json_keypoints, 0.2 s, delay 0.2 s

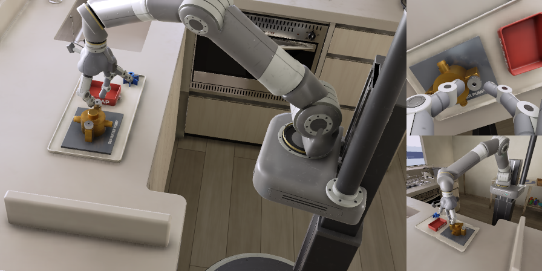R 695 -63 100, 0 0 -100, -26 -97 0, 31, tips 0 -28 176, 30 120 161, 0 26 178, -30 125 157. Camera 109 1155 1150, 15 -74 -66, -95 -29 11
{"arm": {"points": [695.0, -62.9, 220.2, 701.8, -38.0, 100.3, 688.8, -87.1, 100.2], "thumb": [0.0, -27.8, 175.8], "index": [30.3, 120.3, 160.8], "middle": [0.0, 26.3, 178.5], "ring": [-30.3, 124.6, 157.1]}}

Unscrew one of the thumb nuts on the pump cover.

{"arm": {"points": [695.1, -63.0, 213.4, 718.2, -52.2, 93.4, 671.8, -73.3, 93.4], "thumb": [0.0, -27.4, 175.7], "index": [30.3, 124.6, 156.6], "middle": [0.0, 26.4, 178.4], "ring": [-30.3, 125.0, 157.2]}}
